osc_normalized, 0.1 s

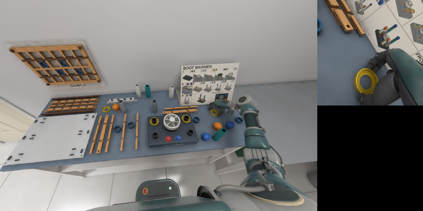R 543 -470 16, 0 -1 -100, 86 51 0, 52, tips 15 13 124, 24 79 125, 6 79 126, -10 40 64, -21 39 58. Base. Camera 128 -13 667, 62 -5 -78, -9 -100 0

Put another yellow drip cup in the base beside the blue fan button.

[0.001, -0.006, 0.026, 0.000, 0.000, 0.000, 0.25, 0.002, 0.007, -0.005, 0.000, -0.011, -0.006, 0.000, -0.015, -0.005, 0.000, 0.000, -0.011, -0.001, 0.002, -0.008, 0.000, 0.000, 0.000]
